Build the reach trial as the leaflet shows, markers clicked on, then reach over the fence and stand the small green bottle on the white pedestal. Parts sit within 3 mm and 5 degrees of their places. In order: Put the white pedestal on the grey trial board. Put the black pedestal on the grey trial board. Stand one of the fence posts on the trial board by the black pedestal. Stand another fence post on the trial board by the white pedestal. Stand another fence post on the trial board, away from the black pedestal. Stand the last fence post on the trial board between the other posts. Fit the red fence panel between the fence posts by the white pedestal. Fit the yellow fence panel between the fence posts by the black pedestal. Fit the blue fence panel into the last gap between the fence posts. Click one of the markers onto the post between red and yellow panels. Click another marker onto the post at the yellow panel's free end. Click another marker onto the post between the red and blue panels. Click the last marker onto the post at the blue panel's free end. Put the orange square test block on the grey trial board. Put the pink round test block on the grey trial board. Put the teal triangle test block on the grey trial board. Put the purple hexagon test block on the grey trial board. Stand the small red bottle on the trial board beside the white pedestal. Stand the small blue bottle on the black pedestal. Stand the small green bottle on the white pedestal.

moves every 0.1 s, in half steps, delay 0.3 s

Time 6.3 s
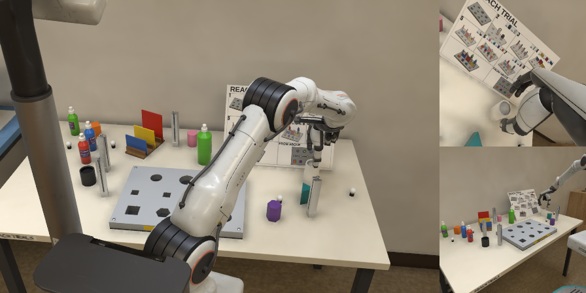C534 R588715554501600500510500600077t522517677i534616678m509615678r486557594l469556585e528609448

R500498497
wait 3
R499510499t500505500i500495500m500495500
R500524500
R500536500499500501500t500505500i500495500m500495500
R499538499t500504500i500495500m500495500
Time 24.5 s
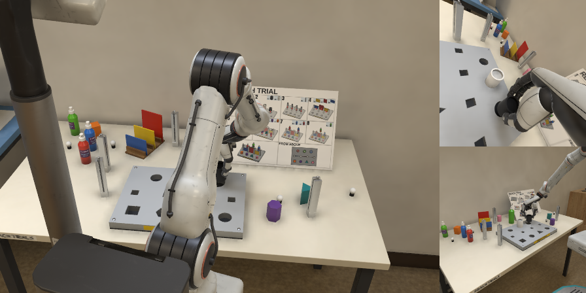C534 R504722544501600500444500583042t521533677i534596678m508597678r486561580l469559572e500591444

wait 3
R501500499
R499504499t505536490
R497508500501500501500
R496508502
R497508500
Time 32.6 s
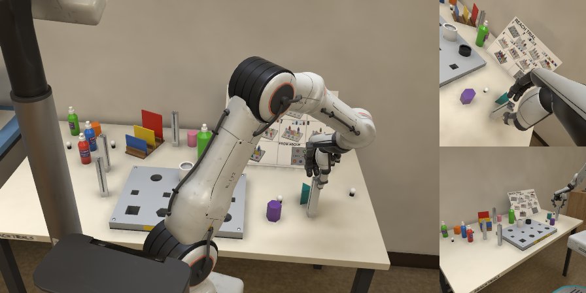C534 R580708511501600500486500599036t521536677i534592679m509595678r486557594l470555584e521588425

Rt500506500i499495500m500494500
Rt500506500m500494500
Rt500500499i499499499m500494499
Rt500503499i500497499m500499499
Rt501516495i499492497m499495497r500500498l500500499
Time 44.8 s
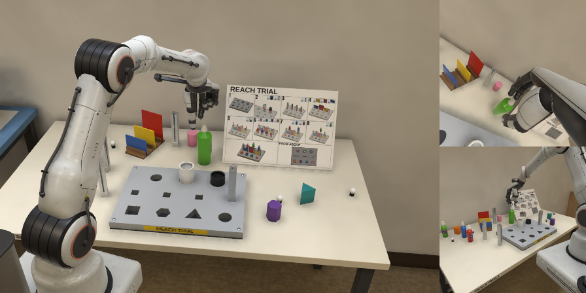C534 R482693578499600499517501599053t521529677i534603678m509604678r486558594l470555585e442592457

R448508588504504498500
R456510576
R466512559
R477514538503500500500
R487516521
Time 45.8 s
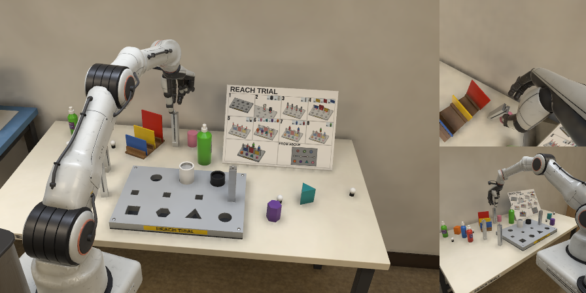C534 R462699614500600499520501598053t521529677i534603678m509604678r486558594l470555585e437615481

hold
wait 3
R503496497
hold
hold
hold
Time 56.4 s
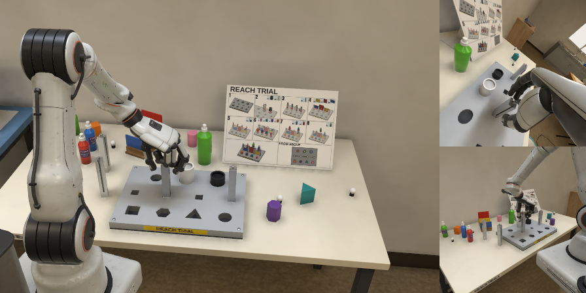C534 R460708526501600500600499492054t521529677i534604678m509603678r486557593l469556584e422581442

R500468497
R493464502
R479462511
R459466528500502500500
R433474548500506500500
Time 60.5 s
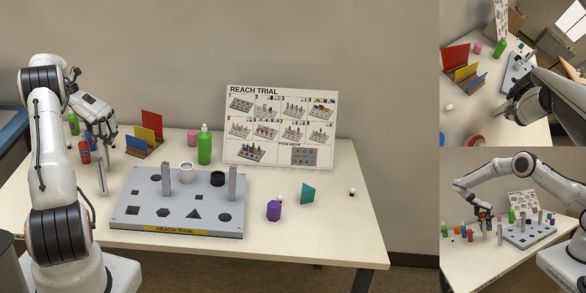C534 R401711569500600499595499470021t522544678i534586678m509586679r486557593l469556584e397616480

Rt504538486i498484494m499482492r500500496
Rt504536486i498484494r500500496l501501496
Rr499500496
Rm498482491r499501496l500501497
Rr500501496l500501497
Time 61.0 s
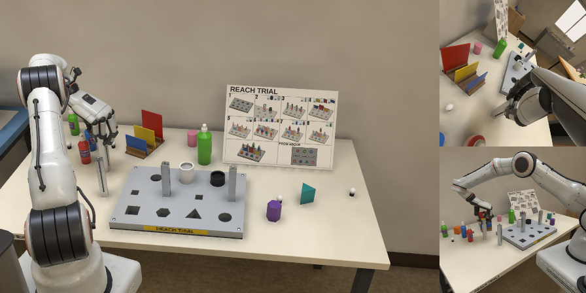C534 R401711569500600499595499470017t522546677i533585678m509585678r486557589l470557580e397616480

R501494496
R503484494r500501496l500501497
R507470493
R522460472501496501500
R540456450500494500500r499502498l500501499
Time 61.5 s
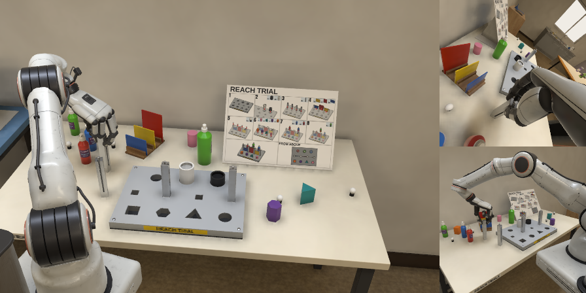C534 R401711569500600499595499470017t522546677i534585678m508585678r486558583l470558575e397616480

R557458430500490500500
R565464421500488500500
R572470414500488500500
R570472412499488499500
R570478412499488499500
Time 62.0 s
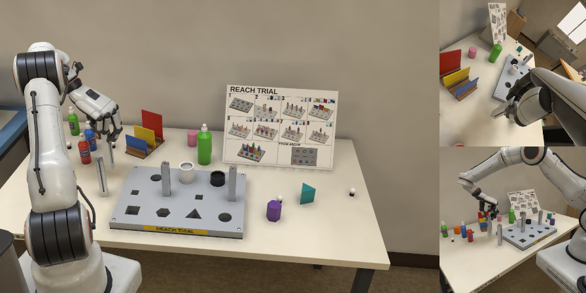C534 R410701558500600500597500476017t522546677i534585678m508585678r486560580l469560573e404596465

R567484415499488499500
R560494427499492499500
R546504445500494497500
R528516466
R512520484
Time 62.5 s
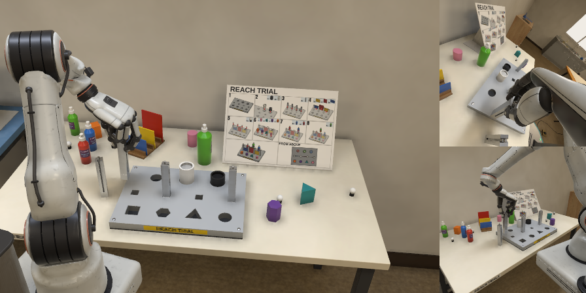C534 R427696537499600501599501487017t522546677i534585678m508585678r485560580l469560573e412582445

R504520496
R503514497
R501506499t503535487i497483494m500482492r500501499
hold
hold
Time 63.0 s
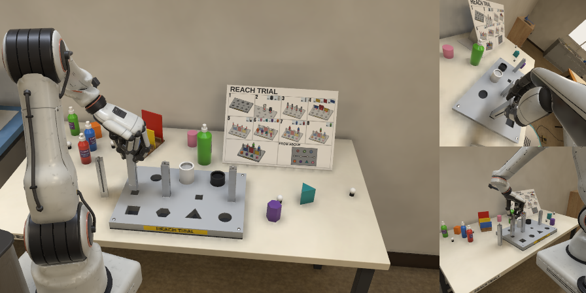C534 R434700529500600501599501490017t522546677i534585678m508585678r485560580l469560573e414580440

R501498499
hold
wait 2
R501500499497498500500
R500504500496496499500
R500508500496496499500
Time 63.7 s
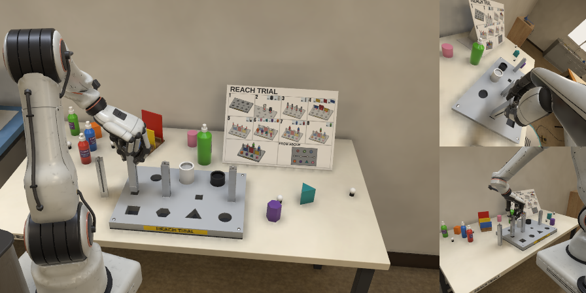C534 R434701529500600501599500490017t522546677i534585678m509585678r486561579l469560572e414580441

R500510500
R501510499
R501510496
R501508496
R501508499
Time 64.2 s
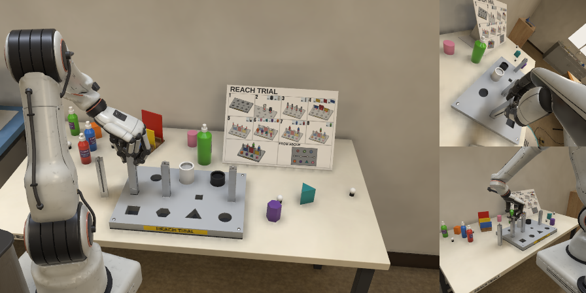C534 R434703530501600498600499492017t522546677i534585678m509585678r486561579l469560572e414581443

R501510499
R501510499
R500508497
R500508497
R503510497
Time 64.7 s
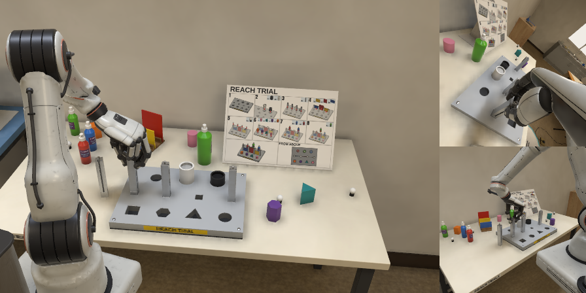C534 R434706529501600498600499492017t522546677i534585678m509585678r486561579l469560572e414582444

R503510497
hold
R500500497
hold
hold
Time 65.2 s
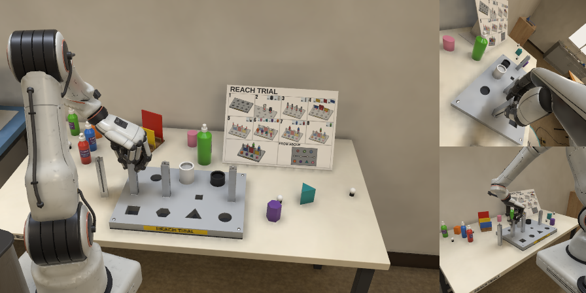C534 R434709529501600498600499492017t522546677i534585678m509585678r486561579l469560572e413583446

R501498499
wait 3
Rt502534487i497484494m499483492
Rt501516495i499492497m500492496
R501500499t500499500i501500500m500499500
Ri500501500m500501500
Rt500499500i500502500m500502500
Rt500499500i499502500m500502500
Rt500498500i500503500m500503500
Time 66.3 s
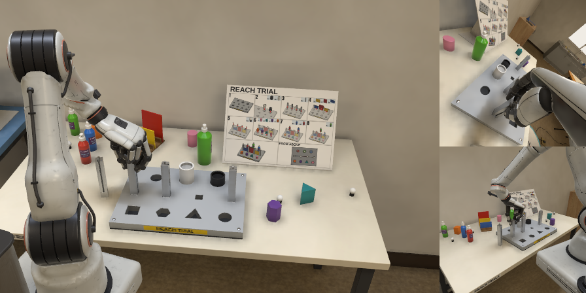C534 R434709529501600498600499492020t521544677i534586678m509585679r486561579l469560572e413583446

Rt500492499i500509500m500509499r500499502l500500503
Rt500488499i500514500m500513499r500497509l501497507
Rt500488500i500513500m500513500r500498506l502495506
Rt500493500i500507500r500499504l501497506
Rr500498505l500500504
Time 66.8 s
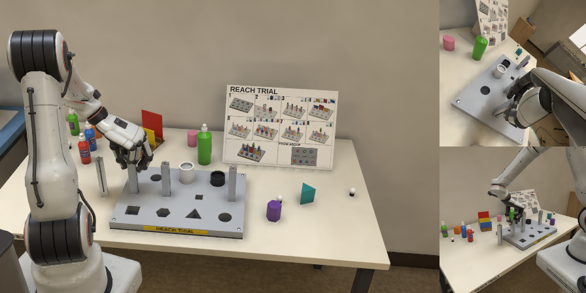C534 R434709529500600498600499492034t521538677i534594678m509593678r486560581l468560574e413583446

Rl500501504
Rr500499504l501500503
Rr500500503
Rr500501502
hold
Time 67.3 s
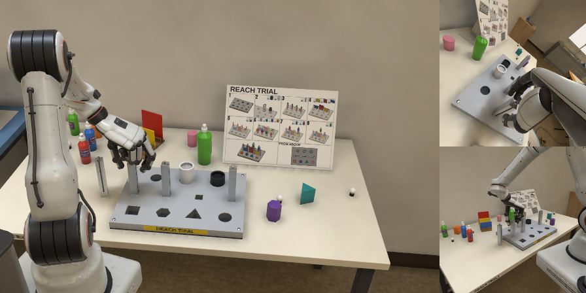C534 R434709529500600498600499492053t521529676i534604678m509604678r486556591l469556583e413583446

R501492499r500501501
R500480497
R501472496
R503470497
R501468499
R501468499
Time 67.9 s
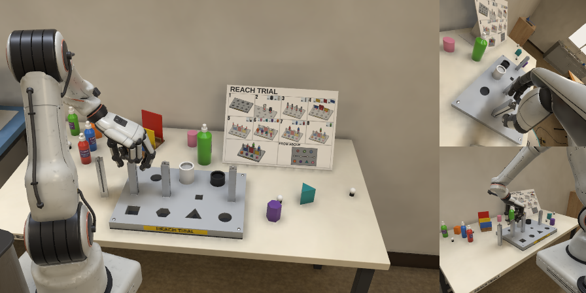C534 R434707529500600498600499492053t521529676i534604678m509604678r486557594l470556584e413582445

R496468499
R489464501499498499500
R466464505500490500500
R435466509501482501500
R413474511501478501500
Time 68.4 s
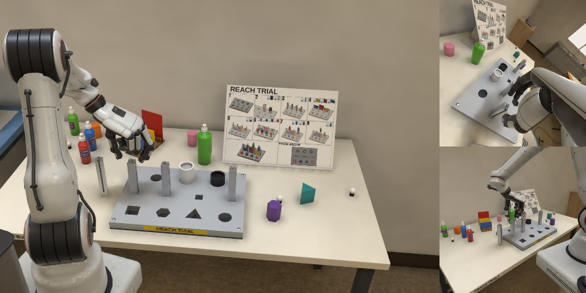C534 R433698529501600498600499492053t521529676i534604678m509604678r486557594l470556584e414580441

R403484513501476501500
R417502512501478501500
R440522510501482501500
R466532505500488503500
R487532499500494503500
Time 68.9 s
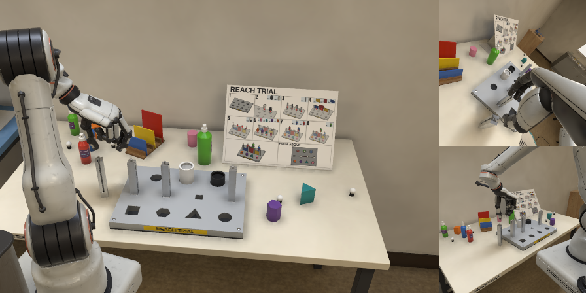C534 R413692533501600499599499510053t521529676i534604678m509604678r486557594l470556584e410579437

R499524499
R501518499
R501510499
hold
hold
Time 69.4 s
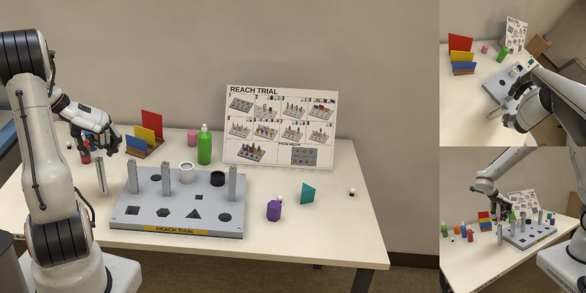C534 R406699534501600499598499518053t521529676i534604678m509604678r486557594l470556584e407581441

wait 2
R501508499501498501500t500503500i500497500m500496500
R503520500t500504500i500496500m500494500
R504530498t500504500i500496500
R501534499t500504500i500496500m500494499
R501528499t500503500i500496500m500494499
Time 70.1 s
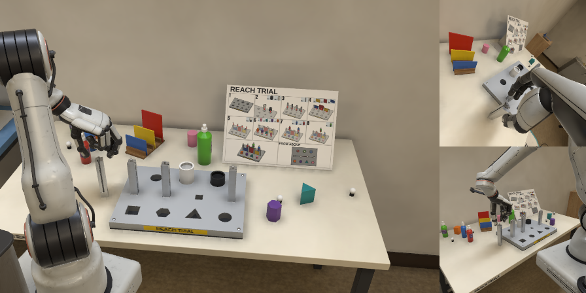C534 R406701534500600500598500518052t521530676i534603678m509603678r486557594l470556584e407581441

R501520499t500503500i500496500m500495500
R503512497t500503500i500496500m500496500
R503510497t500504500i500496500m500496500
Rt500504500i500496500m500495500
Rt500504500i500496500m500496500
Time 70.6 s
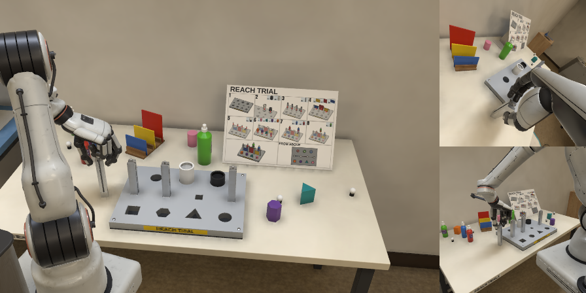C534 R406709534500600500598500518038t521536676i534596678m509593677r486557594l470556584e405583445

Rt500504500i500496500m500496500
Rt500504500i500496500m500495500
Rt500504500i500495500
Rt500499500i500495500m500501500
Ri500495500
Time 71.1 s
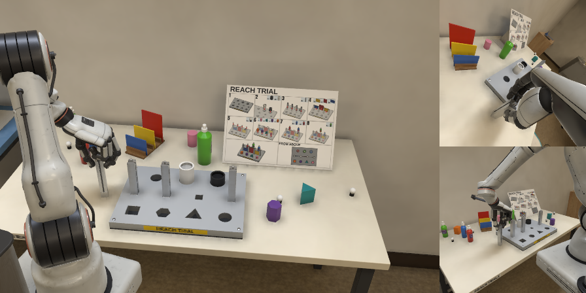C534 R407710534500600500598500519025t522541676i534589678m509586678r486557594l470556584e405584445

Rt500507498i499498499m500496498
Rt502522494i498493497m499489496r500500497l500500497
Rt503533489i497488495m499485494r500500496l501500496
Rt503535488i497484494m499484493r500500496l501501496
Rr500500496l501501496
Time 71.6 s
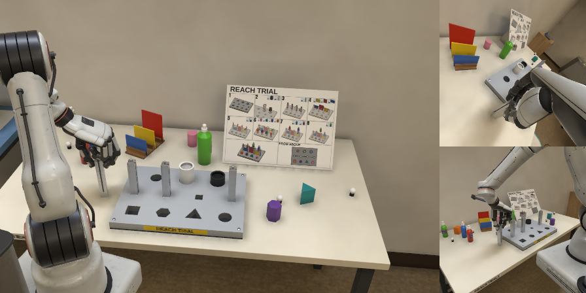C534 R407710534500600500598500518022t521542677i534584678m509585678r486557594l470556584e405584445

R501496499t503533488i498484494r500500496
R501486499r500501496l500501497
R504474496500498500500r500501496l500501497
R517460483500494500500
R535450470500488500500r499501496l500501497
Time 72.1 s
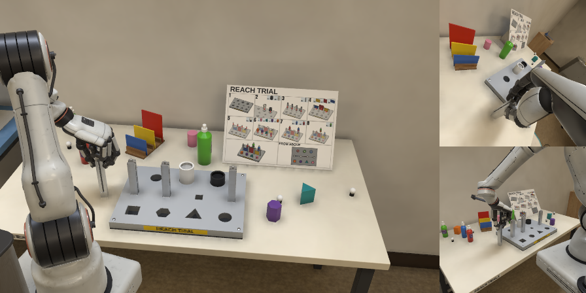C534 R407710534500600500598500518018t522545676i533584678m509584677r486557587l470557578e405584445

R553454456501478501500
R562464448500470500500
R568474445501466499500m498483492r500502498l500501498
R568480451501466499500
R568484457501466499500
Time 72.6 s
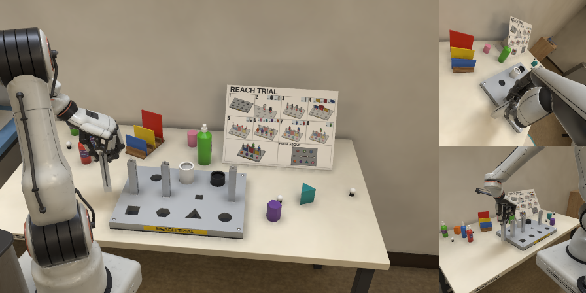C534 R413701529499600500596500528018t522545676i534584678m510584678r486558581l469559574e411578433

R570486461500464497500
R572488465500464497500
R571490472501466499500
R572492479501466499500
R571494486501466499500
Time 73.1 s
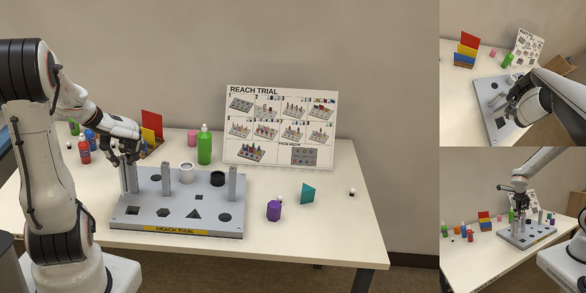C534 R431696517499600500581501559018t522545676i534584678m508584677r486560580l469560572e420574407

R562494494501472499500
R549494499501480499500
R543494503501482499500
R543494503500482497500
R541496505500482497500
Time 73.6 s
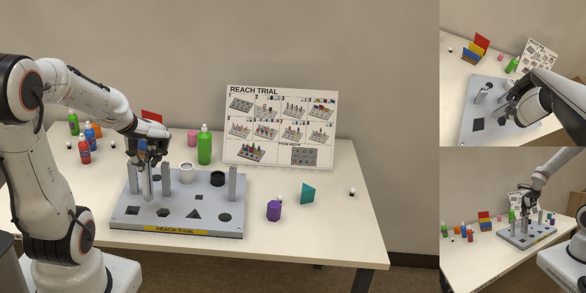C534 R450695512498600500558501581018t522545676i534584678m508583677r486560580l469560572e417575396

R539496505500484500500
R537496506500484500500
R537498506501484499500
R539498511501484499500
R540500512501482499500
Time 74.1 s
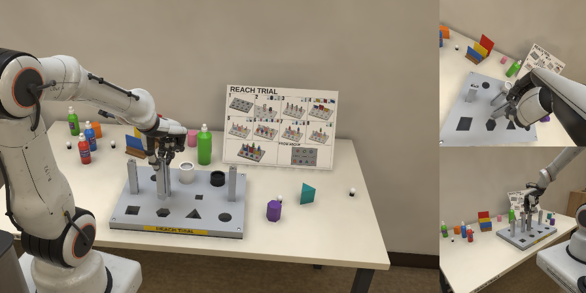C534 R460694513499600500544501590018t522545676i534584678m508583677r486560580l469560572e417574400

R542498513501482499500
R546500517501480499500t502533488r499501499
R558502525500476500500
R570504530500474500500
R567508530500480500500
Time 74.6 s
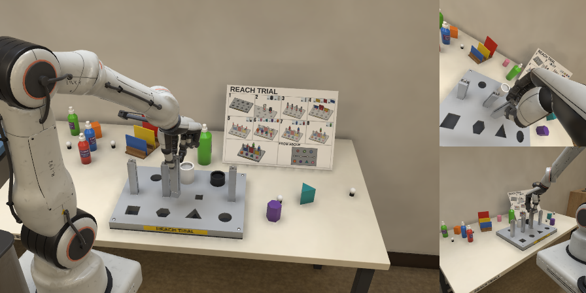C534 R471694516499600500529501596018t522545676i534584678m508583677r486560580l469560572e420574409

R551514524501490499500
R531518514503496500500
R513520504
R503518500501500499500
R499512499
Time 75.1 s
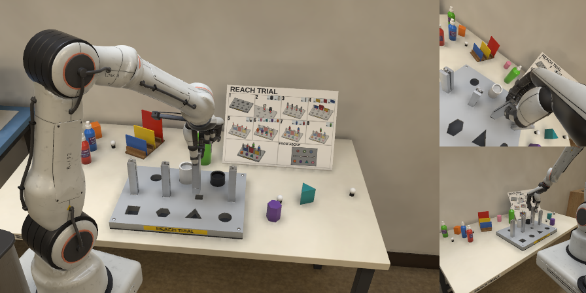C534 R487696524499600499510501599018t522545676i534584678m508584677r485561579l469560572e433576423

R499504499
hold
hold
hold
hold
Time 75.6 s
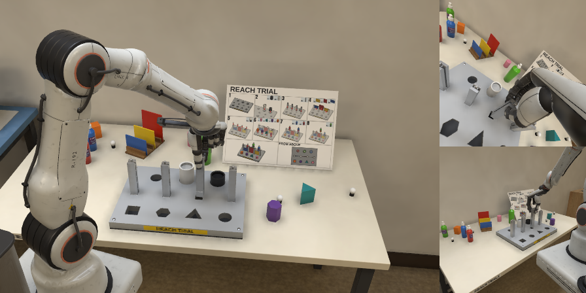C534 R488701525499600500509500600018t522545676i534584678m508584677r485561579l469560572e436577426

hold
hold
R499500499
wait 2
Rt501532488
hold
R499498499
R497502497500496500500
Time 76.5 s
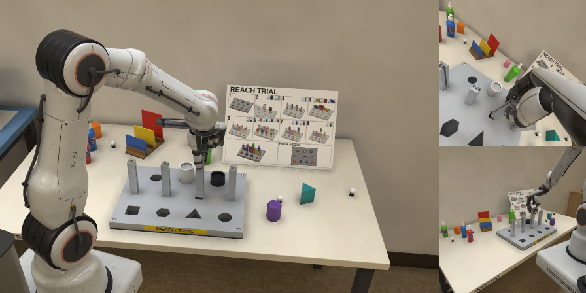C534 R488701525499600500510500600018t522545676i534584678m508584677r485561579l469560572e436577426

R494506497500490500500
R494508497500490500500
R497508497
R500508497
R500508497
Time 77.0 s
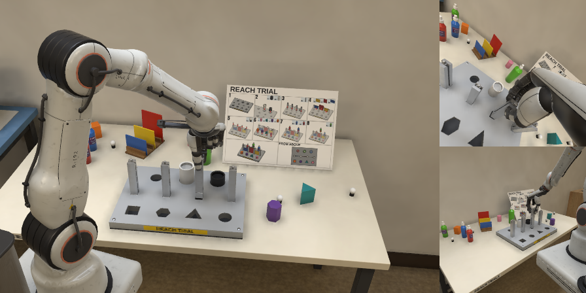C534 R487702525499600500505500600018t521545676i534584678m508584678r485561579l469560572e436577427

R500510497
R499510499
R499510499
R499510499
R500510497
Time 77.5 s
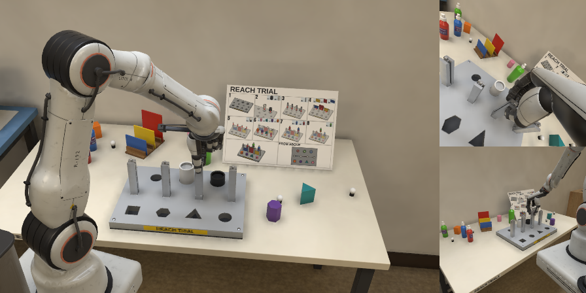C534 R487705524499600500504500600018t521545676i534584678m508584677r485561579l469560572e438578428

R500508497
R500508497
R499508499
hold
hold
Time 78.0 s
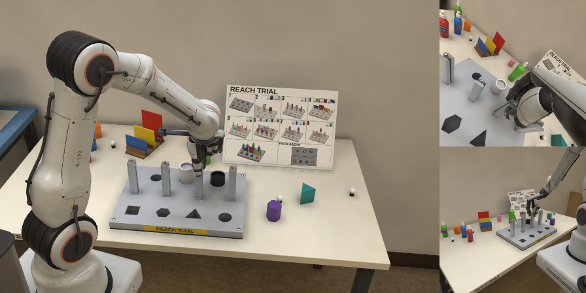C534 R487708524499600500504500600018t521545676i534584678m508584677r485561579l469560572e439579430

R500500497
hold
Rt501524492i498488496m500487494
Rt500508498i499496499m500496498
R500500500t500499500i500501500m500501500
Rt500499500i500501500
Rt500499500i500502500m500502500
Rt500499500i500502500m500502500
Rt500495500i500506500m500507500r500499502l500499502
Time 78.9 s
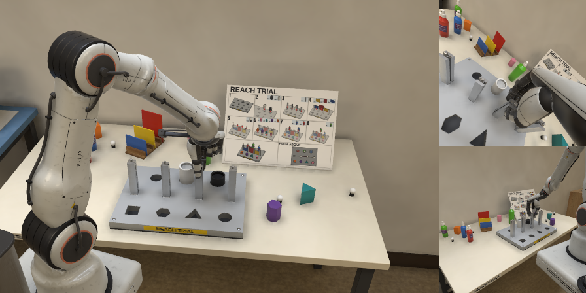C534 R487709524499600500504500600020t521544676i534585678m508585678r485561579l469560572e439579430

Rt500493500i500507500m500509500l501496504
Rt500496500i500506500r500498509l501498506
Rr500498506l502497505
Rt500501500l501499507
Rr501498505
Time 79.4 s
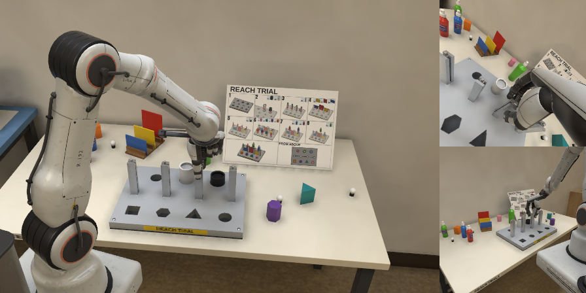C534 R487709524499600500504500600035t521537677i534593678m508594678r485559582l469557575e439579430

Rl500501504
Rr500500503l501500503
R499496499r499501502
R500486497r499501502
R500476497
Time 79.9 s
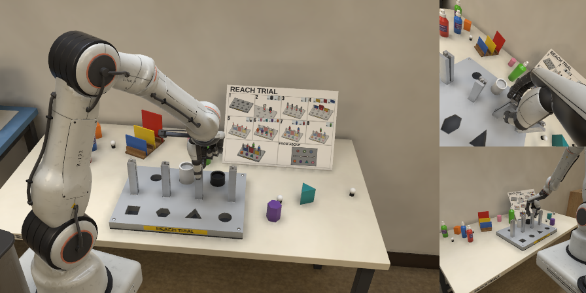C534 R487709525499600500504500600036t521537677i534595678m508595678r486556591l469556583e439579430

R500470497r500500501
R499470499
R499468499
R500468500
R499462504
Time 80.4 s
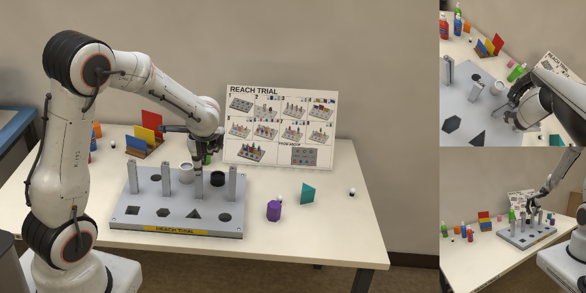C534 R487704524499600500504500600036t521537677i534595678m508595678r486557593l470555585e438578428

R492460512
R479458538500502500500
R464462564500506500500
R455474583501510499500
R453484589503512500500
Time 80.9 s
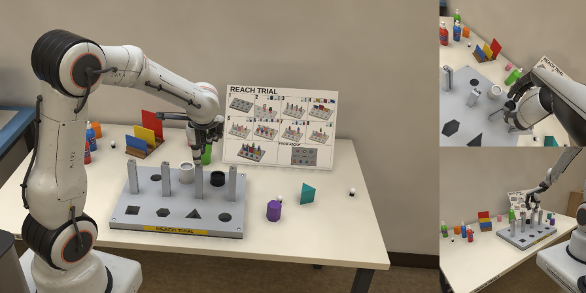C534 R486695527499600500505500600036t521537677i534595678m508595678r486557594l470555585e434577425

R451492593506514500500
R451496593506514500500
R450500592506514500500
R451502593507514498500
R449506594505514497500
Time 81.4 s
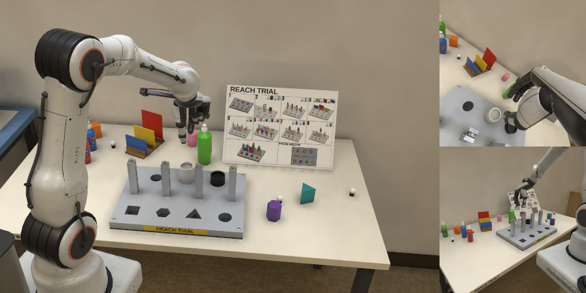C534 R475690550499600501515499599036t521537677i534595678m508595678r486557594l470555585e433578432

R449506594504514498500
R450508592507514498500
R451508591507514498500
R451508591507514498500
R453510592505514497500
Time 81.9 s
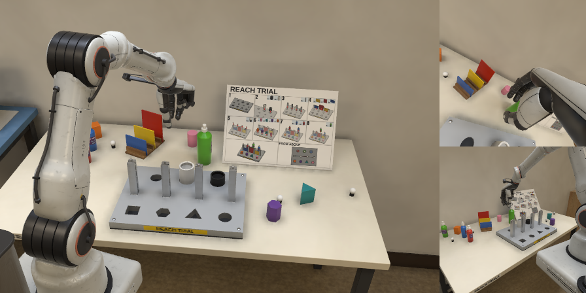C534 R462692576500600503528497596036t521537677i534595678m508595678r486557594l470555585e432584448

R451512591504514498500
R451514591504512498500
R454514590505512497500
R458518583505512497500
R466518569
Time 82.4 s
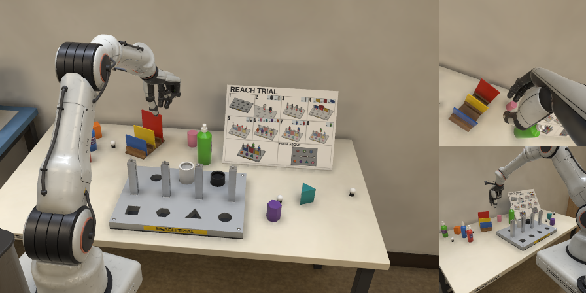C534 R448695601502600505541495591036t521537677i534595678m508595678r486557594l470555585e427596466

R473520554504504498500
R486518533
R491520519
R499516507
R500512500
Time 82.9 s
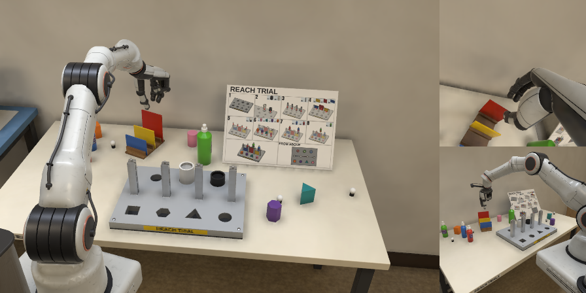C534 R439700621504600506547492588036t521537677i534595678m508595678r486557594l470555585e422614482

R503504497
R503500497
hold
hold
hold
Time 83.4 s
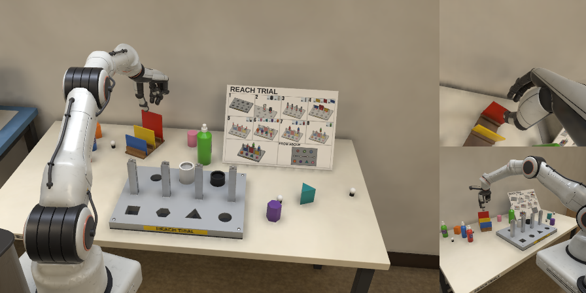C534 R438704622504600507547491588036t521537677i534595678m508595678r486557594l470555585e421618485

hold
hold
R503496497
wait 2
R501498496
hold
R503500497t500503500i500498500m501498500
R503510497t500505500i500495500m501495500
R504522498499500499500
R503534500t500504500i500495500m500495500
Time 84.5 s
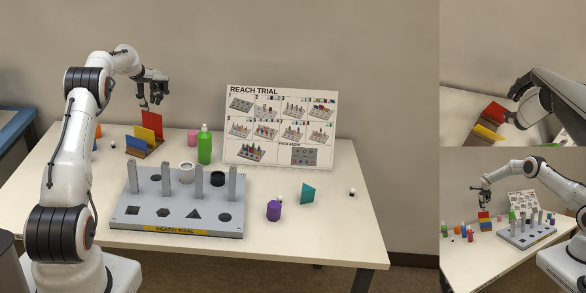C534 R438704622504600507547491588036t521537677i534595678m508595678r486557594l470555585e422618485

R501538499501500499500t500504500i500495500m500495500
R501536496t500504500i500495500m500495500
R500524497t500504500i500495500m500495500
R501514499t500504500i500495500m500495500
R501510499t500504500i500495500m500495500
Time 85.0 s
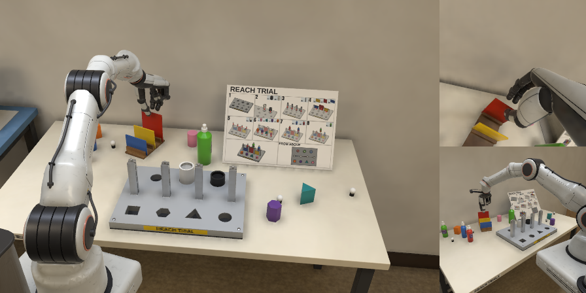C534 R439711622505600507547492588023t521544677i534588678m509588678r486557594l470555585e422621486

Rt500504500i500495500m500495500
Rt500504500i500495500m500495500
Rt500504500i500495500m500495500
Rt500504500i500495500m500495500
Rt499500500i500498500m500499500
